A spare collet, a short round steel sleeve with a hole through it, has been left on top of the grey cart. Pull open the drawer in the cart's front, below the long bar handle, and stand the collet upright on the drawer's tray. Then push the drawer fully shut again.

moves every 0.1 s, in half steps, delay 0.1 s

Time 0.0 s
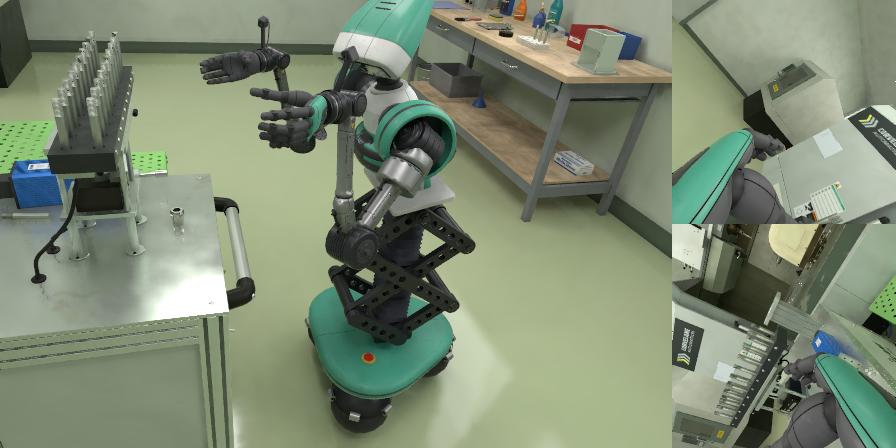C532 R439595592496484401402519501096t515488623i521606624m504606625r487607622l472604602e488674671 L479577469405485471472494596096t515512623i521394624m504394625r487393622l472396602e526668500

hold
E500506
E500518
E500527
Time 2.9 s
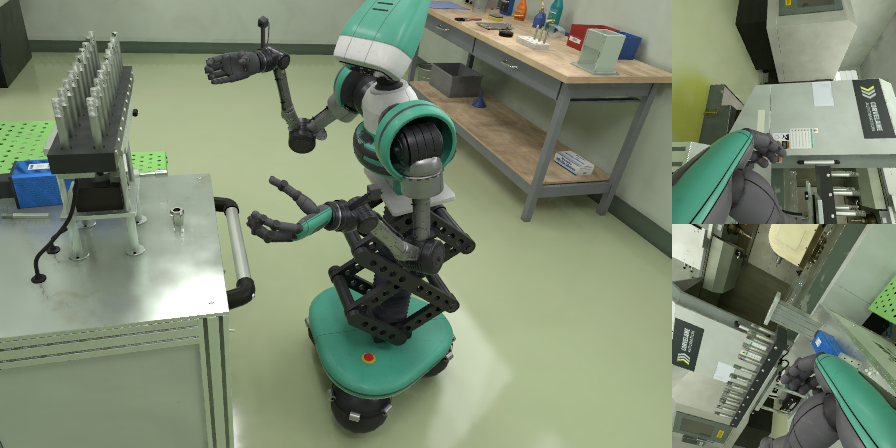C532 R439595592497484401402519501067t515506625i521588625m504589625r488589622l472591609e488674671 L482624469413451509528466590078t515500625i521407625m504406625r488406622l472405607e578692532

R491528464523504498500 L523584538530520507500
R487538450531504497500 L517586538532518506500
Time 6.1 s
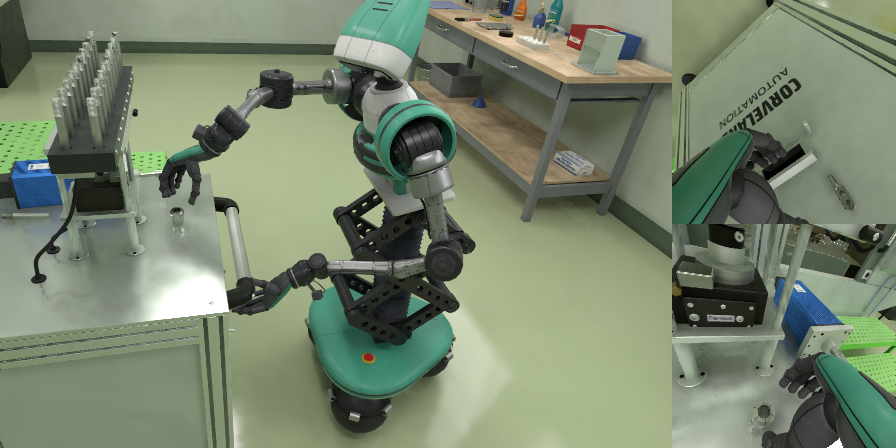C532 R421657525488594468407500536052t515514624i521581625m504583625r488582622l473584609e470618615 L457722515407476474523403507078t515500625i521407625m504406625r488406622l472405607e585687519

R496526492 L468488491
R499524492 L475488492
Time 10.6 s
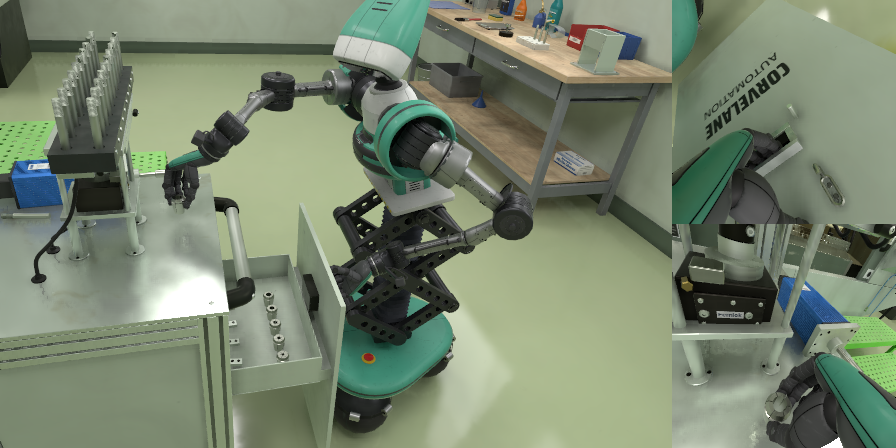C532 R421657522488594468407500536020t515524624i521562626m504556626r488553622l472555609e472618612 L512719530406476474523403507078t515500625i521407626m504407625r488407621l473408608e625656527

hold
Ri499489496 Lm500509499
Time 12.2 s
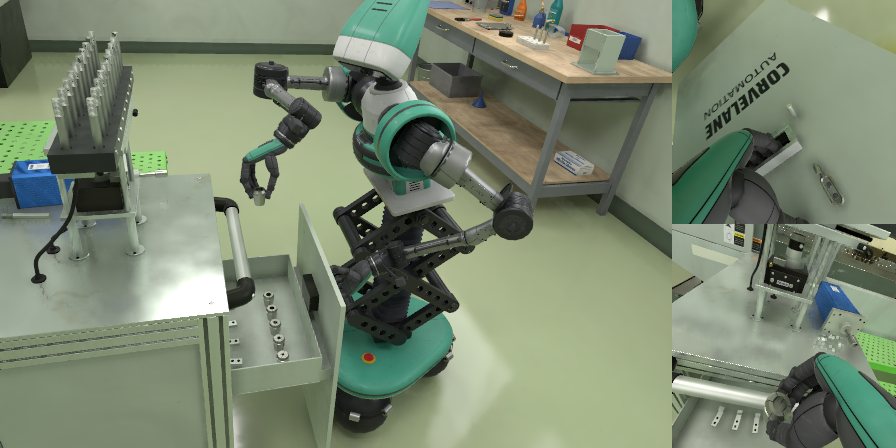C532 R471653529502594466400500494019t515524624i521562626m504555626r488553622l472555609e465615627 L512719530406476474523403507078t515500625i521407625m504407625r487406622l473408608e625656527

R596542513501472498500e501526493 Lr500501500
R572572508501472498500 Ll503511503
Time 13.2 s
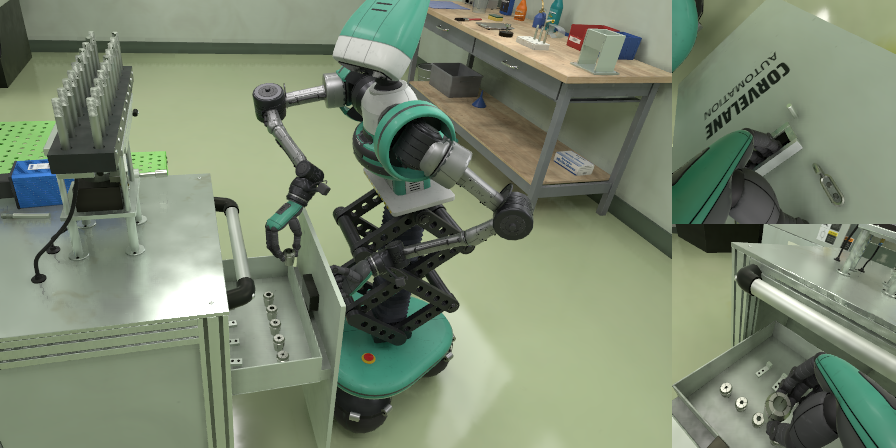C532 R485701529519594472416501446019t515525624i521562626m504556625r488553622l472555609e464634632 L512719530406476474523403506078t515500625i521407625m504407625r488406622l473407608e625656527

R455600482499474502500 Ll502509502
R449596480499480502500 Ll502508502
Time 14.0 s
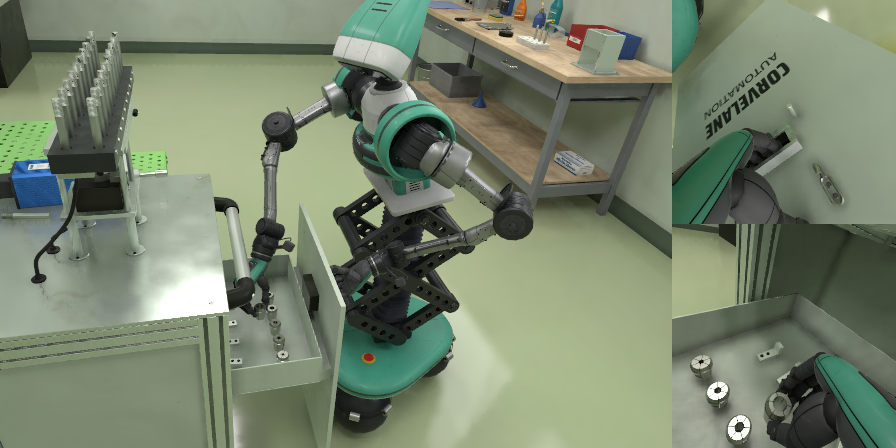C532 R467742521524594476427501431019t515525624i521562626m504556625r488553622l472555609e473653624 L512719530406476474523403506078t515500625i521407625m504407625r488406622l473407608e625656527

R494544500e533546499 Ll502510503
R499522502 Ll502511503
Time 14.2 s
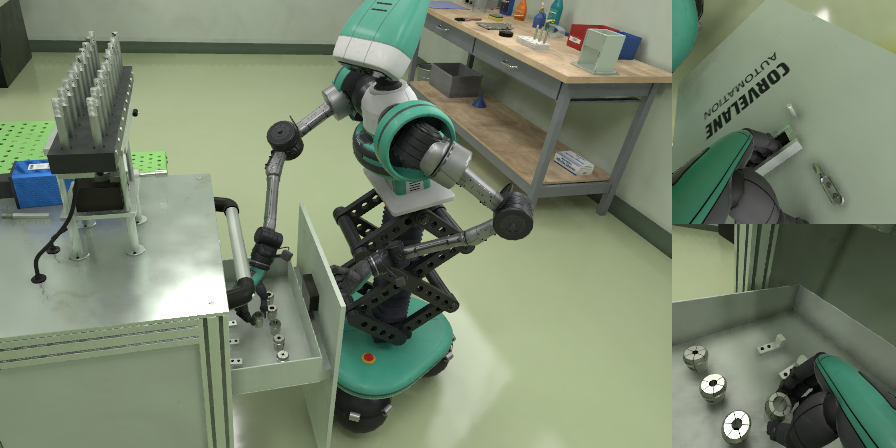C532 R467748521524594476427501431019t515525624i521562626m504556625r488553622l472555609e477659623 L512719530406476474523403506078t515500625i521406625m504406625r488406622l473407608e625656527

Ll502511503
Lm501508501l502509502
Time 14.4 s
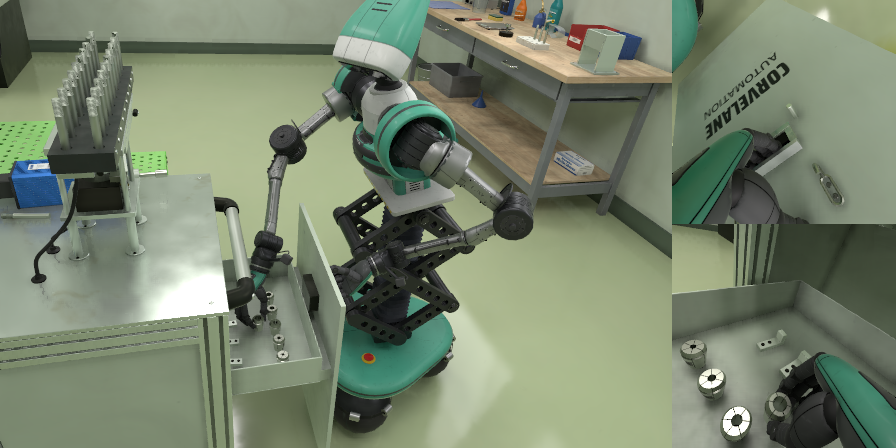C532 R467750521524594475427500432019t515525624i521562626m504556625r488553622l472555609e479662623 L512719530406476474523403506078t515500625i521406625m504406625r488406622l473408608e625656527

R499498502
hold
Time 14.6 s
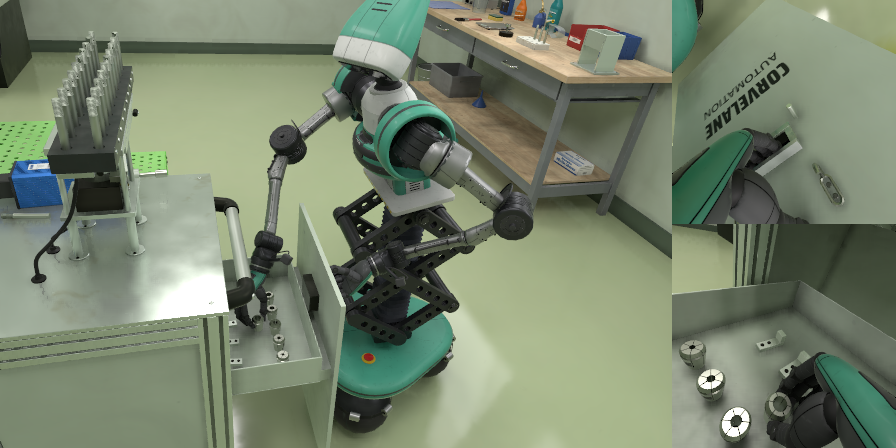C532 R466750521523594475427500432019t515525624i521562626m504556625r488553622l472555609e479662623 L512719530406476474523403507078t515500625i521406625m504406625r488406622l473408608e625656527

Ll501509502
R503500500 Lm500508500
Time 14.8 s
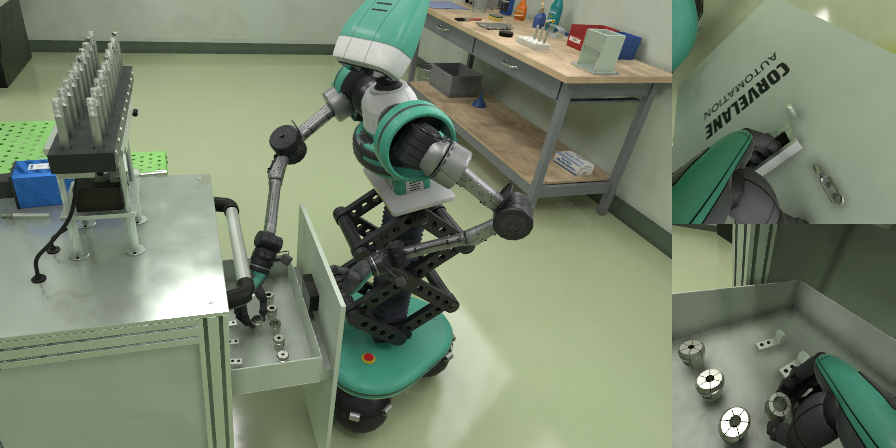C532 R466751521523594475427500432019t515525624i521562626m504556625r488553622l472555609e480662623 L512719530406476474523403507078t515500625i521406625m504406626r488406622l473408608e625656527

R502504501e509510502 Lr500502500
R502506501m501495498e512514502
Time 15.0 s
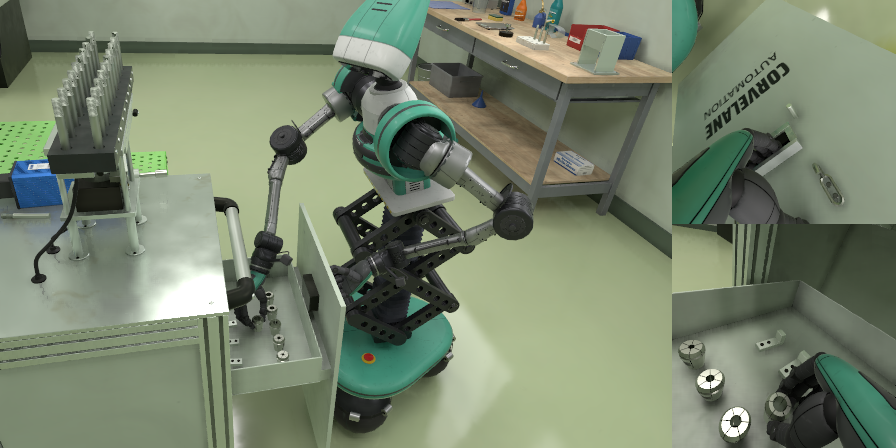C532 R466751521523594475427500432019t515525624i521562626m504556625r488553622l472555609e480663623 L512719530406476474523403507078t515500625i521406625m504406626r488406622l473408608e625656527

R500506500e512514502
R501506498e510514501
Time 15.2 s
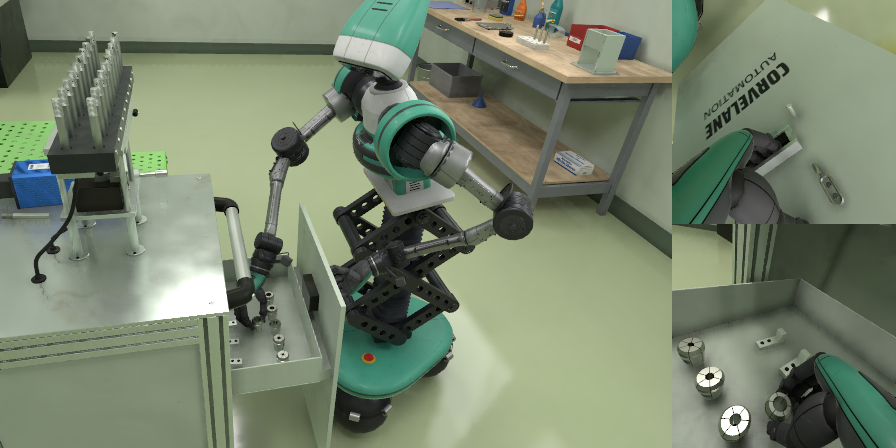C532 R466752521523594475427500432019t515525624i521562626m504556626r488553622l472555609e481664623 L512719530406476474523403507078t515500625i521406625m504406626r487406621l473408608e625656527

R502506501e509512502
R502498501e500498500 L502498501500500500500m500508499
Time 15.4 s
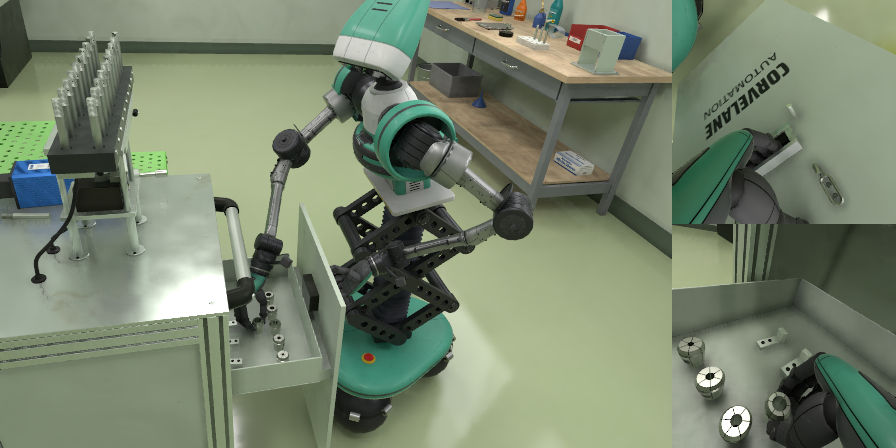C532 R466753521523594475427500432019t515525624i521562626m504556625r488553622l472555609e482666624 L512719530406476474523403507079t515500625i521406625m504406626r487406621l473408608e625656527

R500496503
Lr500501500
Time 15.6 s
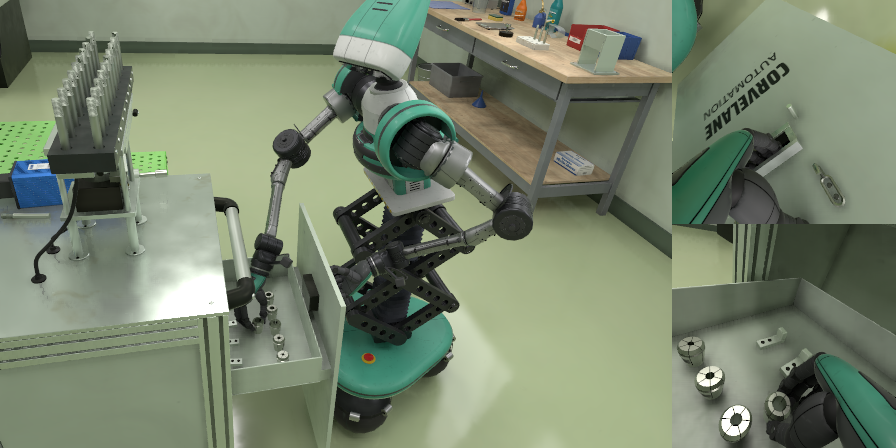C532 R466752521523594475427500432019t515525624i521562626m504556626r488553622l472555609e482666623 L512720530406476474523403507077t515500625i521408626m504408625r488407621l473409608e625657527

Lr500499500
hold
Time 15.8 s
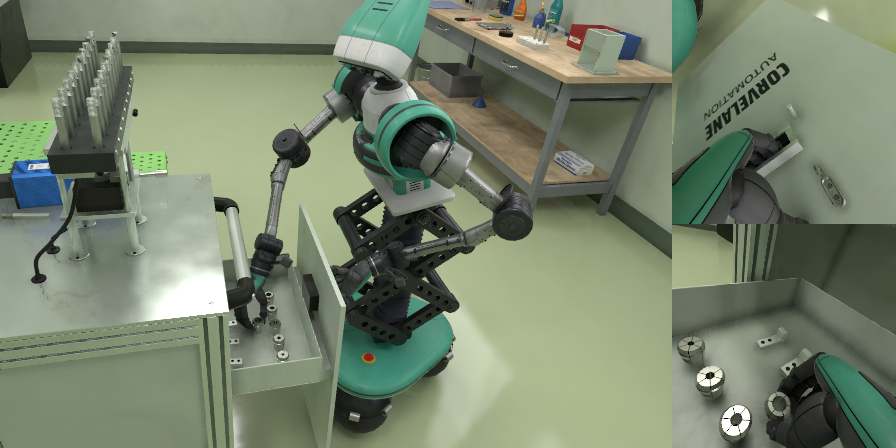C532 R466753521523594475427500432019t515525624i521562626m504556626r488553622l472555609e482665623 L512720530406477474522403507076t515500625i521408626m504408625r488408621l473410608e625657527

Li501510501m500505500
Rt501514497i500490497m500496498
Rt500505499i500496499m500498499
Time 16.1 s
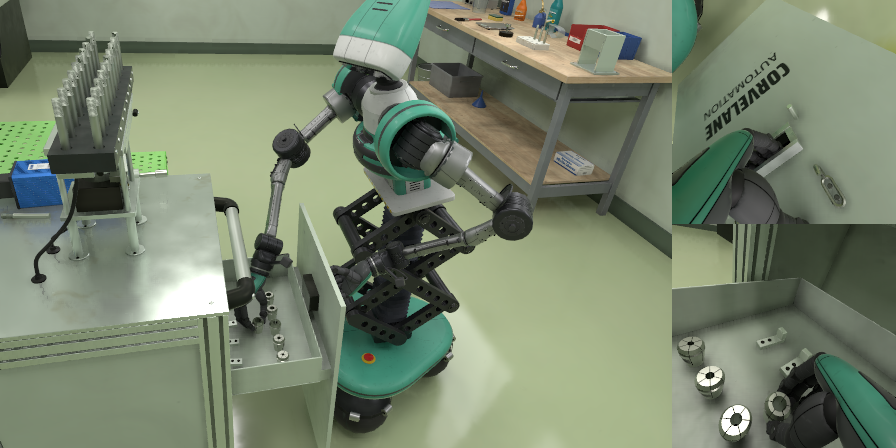C532 R466753521523594475427500432019t515525624i521562626m504556626r488553622l472555609e482665623 L512720530406477474522403507077t515500625i521408626m504408625r488407622l473409608e625657527

Rt500499500i500501500m500501500 Lm500504500
Rt500499500r500502500l500502500 Li500509500
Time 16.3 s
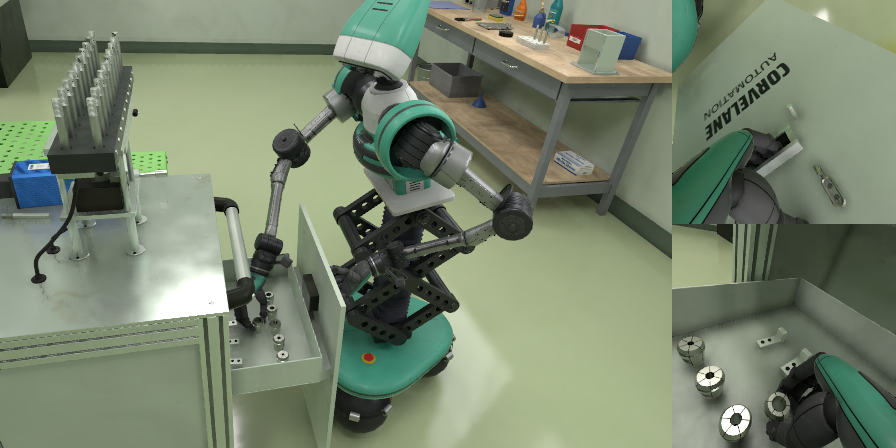C532 R466753521523594475427500432021t515523624i521563626m504556626r488553622l472555609e482665623 L512720530406477474522403507077t515500625i521408626m504408625r488407622l473409608e625657527

Rt500499500i500502500m500502500r500503500l500503500
Rt500498500i500502500m500503500r500503500l500503500
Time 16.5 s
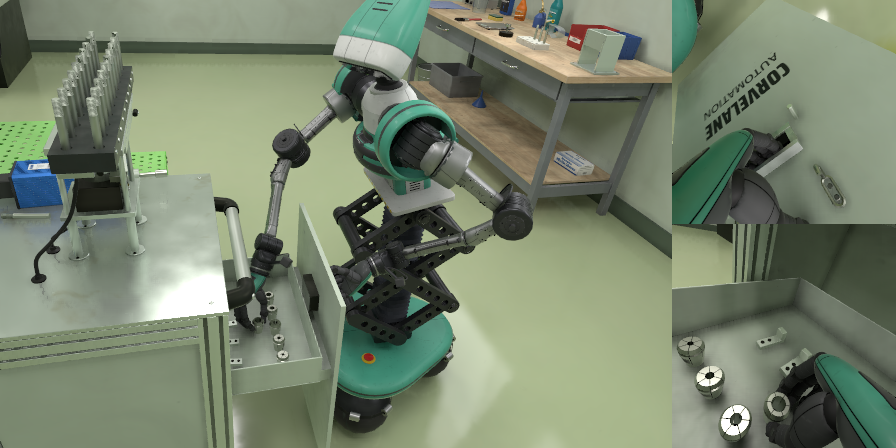C532 R466753521523594475427500432023t515522625i521564626m504557626r488554622l472556609e482665623 L512720530406476474522403507077t515500625i521408626m504408625r488407622l473409608e625657527

Rt500496500i500505500m500506500r500506500l500506500
Rt500492500i500509500m500516500r500514500l500515500 Li500508501m500503501
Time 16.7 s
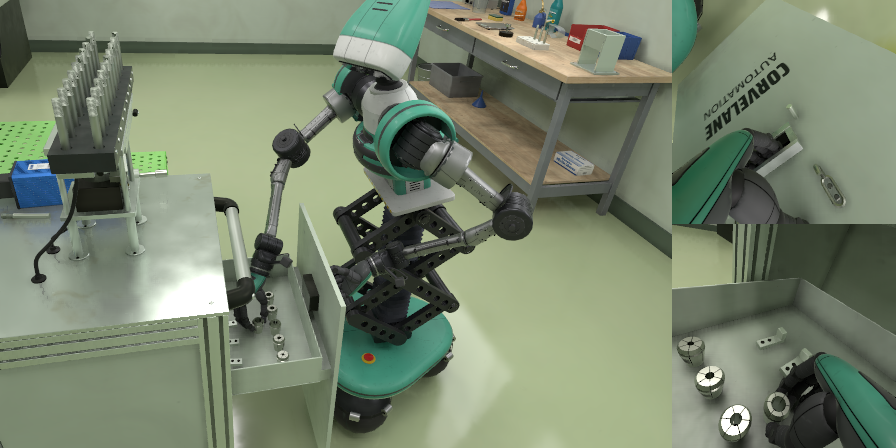C532 R466752521523594475427500432025t515521625i521565626m504559626r488556622l472558609e482665623 L512720530406476474523403507077t515500625i521408625m504408625r488407622l473409608e625657527

Rt500491500i500512500m500516500r500518500l499517501
Rt500496500m500513500l499516500 Lm500503500
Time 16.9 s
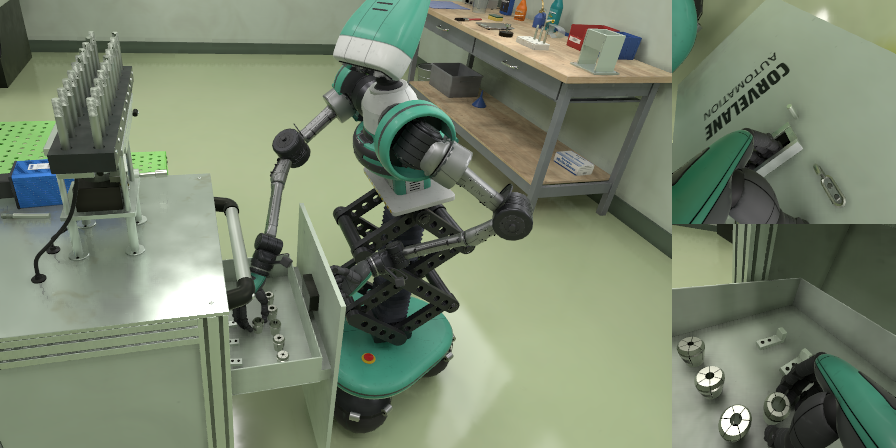C532 R466752521523594475427500432042t515515625i521573626m504572626r488568622l472571610e482665623 L512720530406476474523403507077t515500625i521408626m504407626r488407622l473409608e625657527

Rt500501500r500510500l501509500 Li500508501
hold
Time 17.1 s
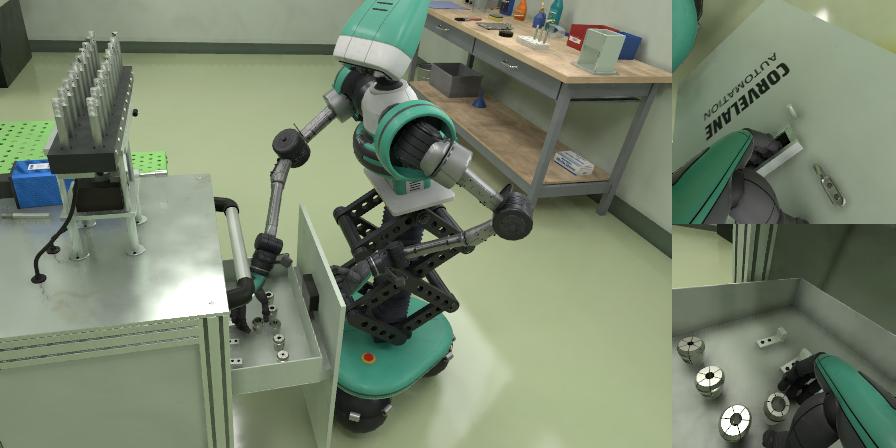C532 R466752521523594475427500432048t515514625i521578626m504577626r488575622l471579610e482665623 L512719530406476474523403507077t515500625i521408626m504407626r488407622l473409608e625657527

Lm500503500
hold
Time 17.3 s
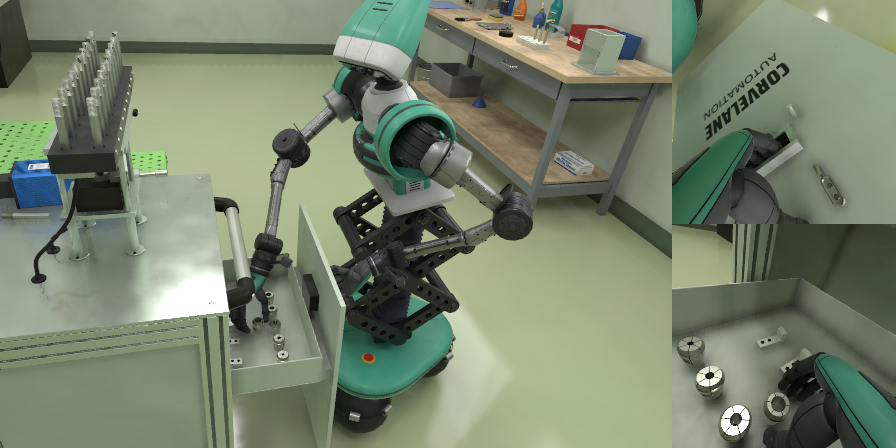C532 R466752521523594475427500432047t515516625i521578626m504578626r488578622l473580610e482665623 L512719530406476474523403507077t515500625i521408626m504407625r488407622l473409608e625657527

R502496501 Li500507501m500502500
R502482501e492500512 Li500507500
R500462500e485494521 Ll501508502
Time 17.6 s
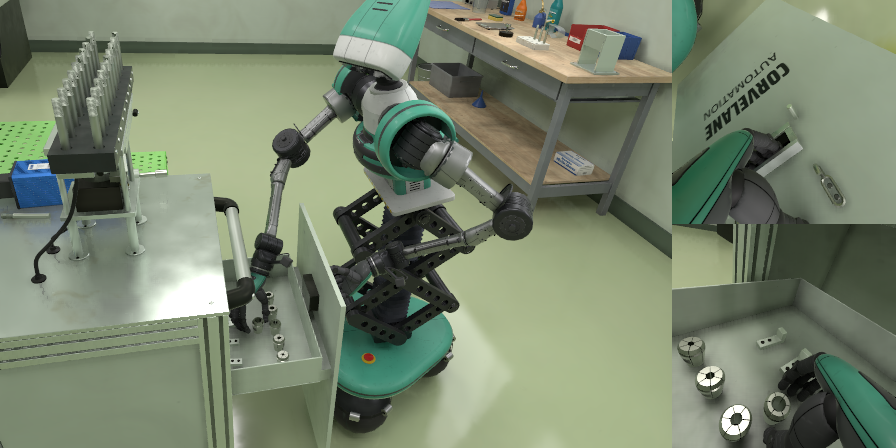C532 R466751521523594475427500432047t515516625i521578626m504578626r488578622l473580610e481665624 L512719530406476474523403507078t515500625i521407626m504407625r488407622l473409608e625657527

R504434501
R509410505
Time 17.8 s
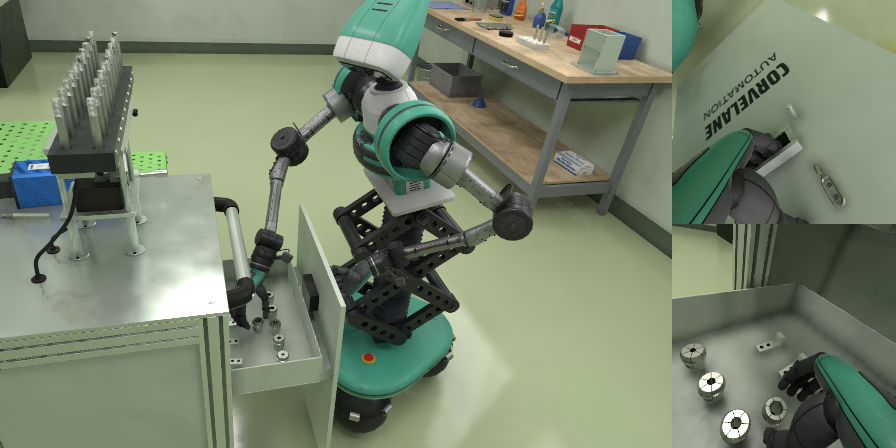C532 R466747521523594475427500432047t515516625i521578626m504578626r488578622l473580610e480665626 L512719530406476474523403507078t515500625i521407625m504407625r488407622l473409608e625657527

R525402511
R543404518
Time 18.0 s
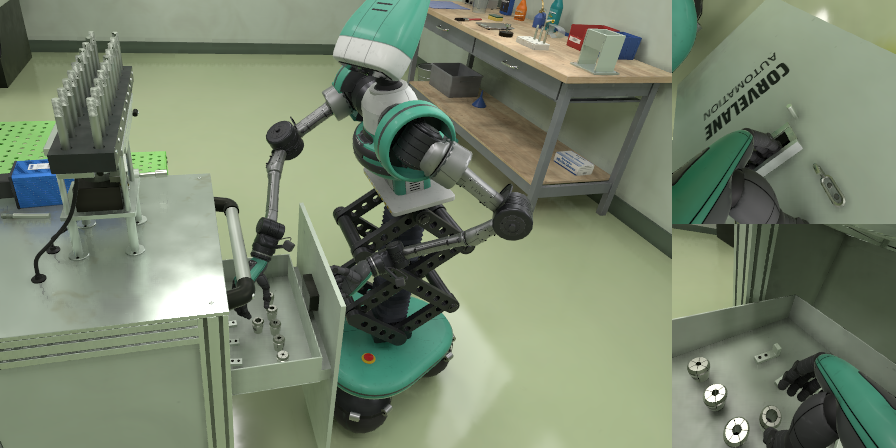C532 R468737522523594475427500432047t515516625i521578626m504578626r488578622l473580610e476662629 L512719530406476474523403507078t515500625i521407625m504407625r488407622l473409608e625657527

R556406524
R560408525 Li500506501
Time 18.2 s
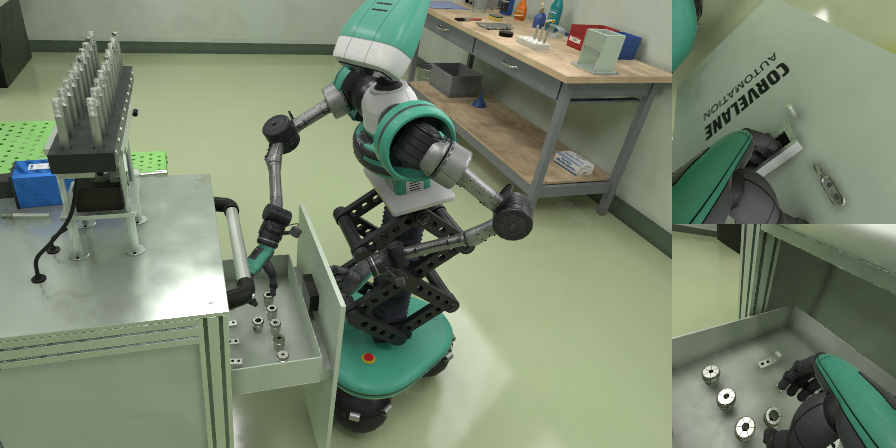C532 R473727524522594475427499432047t515516625i521578626m504578626r488578622l473580610e473659634 L512719530406476474523403507078t515500625i521407625m504407625r488407622l473409608e625657527

R556406527
R549402529 Lm500502500
